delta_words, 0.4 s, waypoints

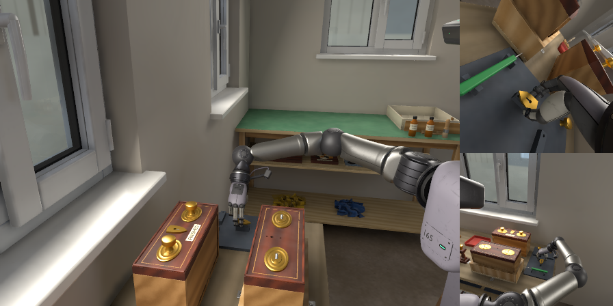R 32 559 941, 0 100 2, -22 1 -97, 24, tips 12 20 104, 20 56 106, 5 57 105, -8 34 49. Base. Camera 603, 0 34 94, 100 0 0

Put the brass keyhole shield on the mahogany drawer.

R up 2 tipaway 0 close 15t502511498i499494498m500495498r500501499 B500500500
